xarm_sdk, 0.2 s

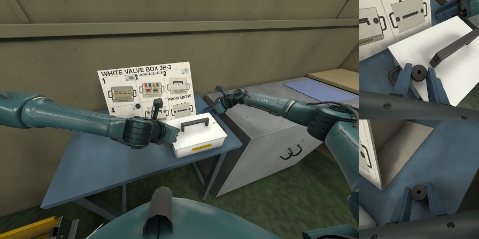R 652 -228 19, 42 61 -67, 82 -57 0, 27. L 451 -24 93, 62 -43 -66, -57 -82 0, 27. Base. Head -7 41. Camera 112 -10 445, 75 -9 -66, -12 -99 0
right.set_servo_cartesian([651.6, -227.5, 18.5, -179.9, -47.6, 55.2])
right.set_gripper_position(205)
left.set_servo_cartesian([450.8, -23.7, 93.4, 180.0, -48.5, -34.7])
left.set_gripper_position(207)
base.move(0.0, 0.0, 0.0)
head.move(-6.9, 41.3)

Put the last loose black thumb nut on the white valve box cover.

right.set_servo_cartesian([652.0, -227.4, 18.5, -180.0, -47.5, 55.2])
right.set_gripper_position(126)
left.set_servo_cartesian([450.8, -22.6, 89.6, 180.2, -48.0, -34.7])
left.set_gripper_position(129)
base.move(0.2, 0.0, 0.0)
head.move(-7.1, 41.3)
